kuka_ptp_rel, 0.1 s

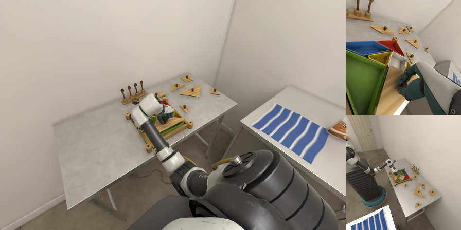R joints 21 4 94 -29 -100 55, 475 -343 952, -6 2 -100, 41 -91 -5, 6, tips 15 35 124, 24 51 124, 6 60 125, -10 43 56, -22 42 51. Torso joints 427. Base. Head -40 46. Camera 55 -55 1530, 53 -44 -72, -64 -77 0

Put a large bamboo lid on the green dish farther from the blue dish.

PTP_REL {A1 -0.56, A2 -0.08, A3 0.30, A4 -0.08, A5 0.79, A6 0.19}
GRIP(0.0)
